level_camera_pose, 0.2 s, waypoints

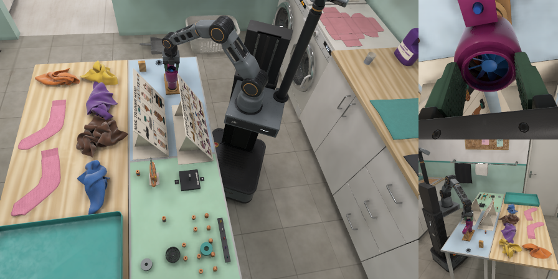R -141 1164 1297, -1 100 0, 99 1 16, 55. Base. Camera 1347, 6 83 56, 100 -7 0
R465791574499600500599501516055 B500500500

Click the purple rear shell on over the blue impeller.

R465791574499600500599501516047 B499500500
